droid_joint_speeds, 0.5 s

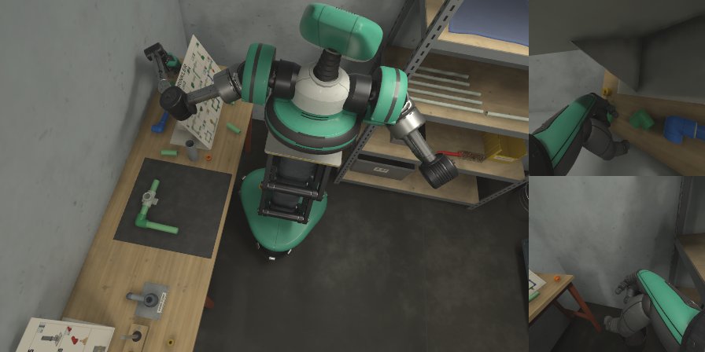R joints -57 48 12 133 95 -19 -7, 265 -169 147, 5 77 -64, 100 1 8, 30, tips 15 15 124, 15 78 126, 6 44 74, -10 40 66, -21 39 60. L joints -37 55 40 80 83 -60 -83, 281 664 104, 2 40 -92, -76 60 25, 30, tips 15 -16 124, 15 -78 126, 6 -43 74, -10 -40 66, -22 -39 59. Torso joints 361. Base. Camera -711 102 1305, 43 2 -90, 18 -98 7

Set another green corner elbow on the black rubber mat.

[0.00, 0.00, 0.00, 0.00, 0.00, 0.00, 0.01, 0.68, 0.000, 0.000, 0.000, 0.000, 0.000, 0.000, 0.000, 0.000, 0.000, 0.000, 0.000, 0.000, 0.000, 0.000, 0.000, 0.20, 0.05, -0.27, -0.12, -0.01, 0.11, 0.02, 0.69, 0.000, 0.000, 0.000, 0.000, 0.000, 0.000, 0.000, 0.000, 0.000, 0.000, 0.000, 0.000, 0.000, 0.000, 0.000, 0.000, 0.000, 0.000, 0.000]
